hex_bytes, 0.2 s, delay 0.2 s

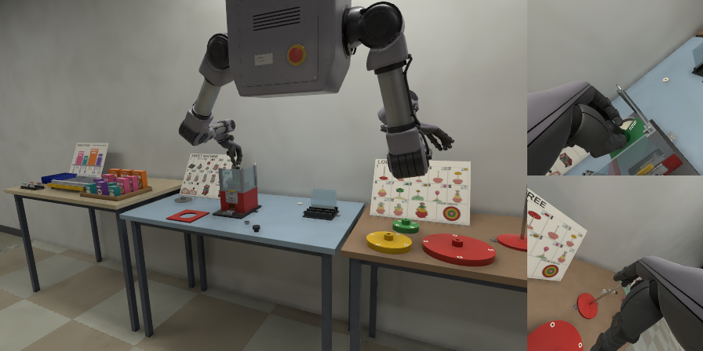R 610 170 1151, 36 92 -13, 89 -30 33, 96, tips 15 -12 123, 26 105 124, 5 106 125, -16 106 122, -40 102 103. L -152 248 1613, 6 100 7, -53 9 -84, 13, tips 15 -33 125, 22 -61 125, 5 -61 125, -11 -40 66, -27 -38 60. Base. Camera 524, -1 20 98, 100 4 0

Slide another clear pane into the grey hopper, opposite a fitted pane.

8008008008008008000008008008008008008008008008008008008008008008008848E27EE7ED8209D4D128018278008067E68018007F27FE800800800800800800800800800
